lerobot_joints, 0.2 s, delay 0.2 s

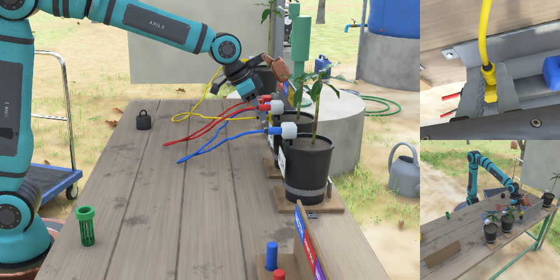R joints -6 5 106 -5 40 10, 792 66 83, 50 0 -87, 1 100 0, 14. Camera 613 -1230 495, 2 94 -35, 100 -2 -1
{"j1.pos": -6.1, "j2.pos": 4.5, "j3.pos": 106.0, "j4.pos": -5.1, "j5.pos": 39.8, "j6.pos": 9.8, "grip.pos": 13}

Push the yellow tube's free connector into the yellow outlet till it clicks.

{"j1.pos": -6.1, "j2.pos": 4.5, "j3.pos": 106.0, "j4.pos": -5.2, "j5.pos": 39.8, "j6.pos": 9.8, "grip.pos": 33}
